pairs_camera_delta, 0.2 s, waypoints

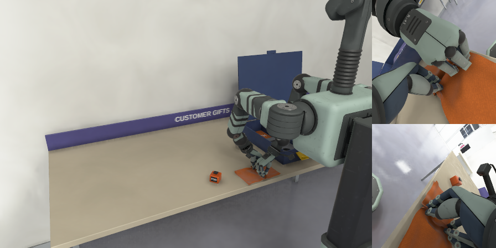R 388 256 1413, 0 92 39, -94 13 -32, 0, tips 11 31 106, 18 42 105, 5 42 107, -10 38 102. L 364 227 1481, 0 92 39, -94 14 -32, 0, tips 13 -33 105, 19 -44 106, 5 -43 106, -11 -39 102. Base. Camera 813, -1 -92 -40

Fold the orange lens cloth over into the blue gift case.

R: position x=+1 y=-14 z=-7 rotation rx=-0.1 ry=+0.1 rz=-0.2 grip=+1 thumb thumb_x=+5 thumb_y=+35 thumb_z=-18 index index_x=-3 index_y=-17 index_z=-9 middle middle_x=-1 middle_y=-11 middle_z=-6 ring ring_x=+1 ring_y=-3 ring_z=-2 | L: position x=-2 y=-14 z=-7 rotation rx=-0.1 ry=-0.1 rz=+0.1 thumb thumb_x=+3 thumb_y=-33 thumb_z=-17 index index_x=-4 index_y=+21 index_z=-10 middle middle_x=-1 middle_y=+8 middle_z=-4 ring ring_x=+1 ring_y=+3 ring_z=-1 | base forward=+0 left=+0 turn_left=+0.0
